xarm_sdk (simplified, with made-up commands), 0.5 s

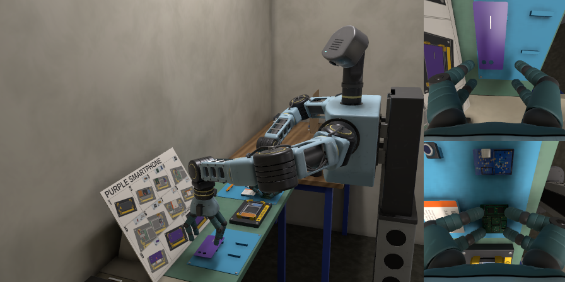R 365 -129 804, 0 0 -100, -100 1 0, 27, tips 19 -21 110, 19 22 109, -19 22 109, -19 -21 110. L 427 342 874, 0 0 -100, -100 -4 0, 63, tips 19 40 131, 19 -40 131, -19 -40 131, -19 40 131. Base. Camera -43 1345 1512, 38 -88 -29, -92 -39 -4
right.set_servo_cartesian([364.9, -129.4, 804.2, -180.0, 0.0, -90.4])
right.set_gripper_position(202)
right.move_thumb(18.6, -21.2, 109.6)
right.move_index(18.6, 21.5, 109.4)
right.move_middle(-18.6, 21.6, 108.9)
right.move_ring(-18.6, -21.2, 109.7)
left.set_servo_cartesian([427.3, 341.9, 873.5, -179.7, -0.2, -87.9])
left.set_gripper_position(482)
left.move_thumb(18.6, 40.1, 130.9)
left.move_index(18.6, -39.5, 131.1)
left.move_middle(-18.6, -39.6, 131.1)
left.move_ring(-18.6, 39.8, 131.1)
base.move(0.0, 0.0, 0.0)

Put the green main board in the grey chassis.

right.set_servo_cartesian([365.8, -122.5, 816.6, -180.4, 0.3, -93.4])
right.set_gripper_position(87)
right.move_thumb(18.6, -16.2, 105.9)
right.move_index(18.6, 13.6, 104.7)
right.move_middle(-18.6, 14.7, 105.1)
right.move_ring(-18.6, -14.2, 104.9)
left.set_servo_cartesian([427.4, 341.8, 873.7, -179.7, -0.2, -87.9])
left.set_gripper_position(486)
left.move_thumb(18.6, 39.5, 130.9)
left.move_index(18.6, -39.1, 131.1)
left.move_middle(-18.6, -39.2, 131.0)
left.move_ring(-18.6, 39.4, 131.0)
base.move(-0.1, -0.2, 0.0)
